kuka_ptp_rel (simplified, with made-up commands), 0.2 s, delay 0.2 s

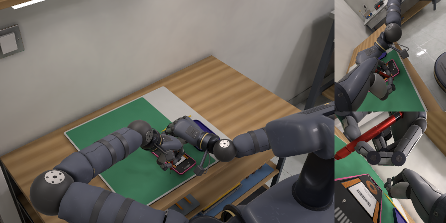R joints 69 24 -96 102 -25 -50 85, 608 68 836, 73 25 -64, 46 51 73, 0, tips 35 65 102, 21 42 64, 5 40 64, -10 38 59, -22 38 55. L joints 105 53 -112 115 106 -41 -16, 462 119 846, -4 -2 -100, -35 94 0, 0, tips 18 -37 106, 19 -57 107, 7 -45 65, -10 -42 58, -22 -41 52. Torso joints 564. Base. Camera -283 470 1796, 69 -31 -66, -39 -92 2

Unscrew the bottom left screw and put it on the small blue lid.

L: PTP_REL {A1 0.51, A2 -0.32, A3 -0.57, A4 0.60, A5 -1.95, A6 0.07, A7 1.58}
